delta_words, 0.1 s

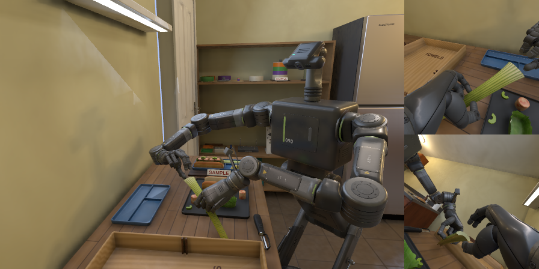R -70 386 898, 47 50 -73, 28 -86 -42, 40, tips 15 19 124, 24 74 125, 6 75 125, -10 40 66, -21 39 60. L 3 470 795, -29 83 47, 84 -2 55, 11, tips 17 -28 107, 18 -64 108, 6 -45 63, -10 -42 56, -22 -42 51. Base. Camera 1404, 0 26 97, 100 2 0

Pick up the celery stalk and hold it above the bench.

R right 0 open 2t500499500i500501500m500501500r500500500l500500500 L right 0 close 11t500496498i501506497m500500500r500500500l500500500 B500500500
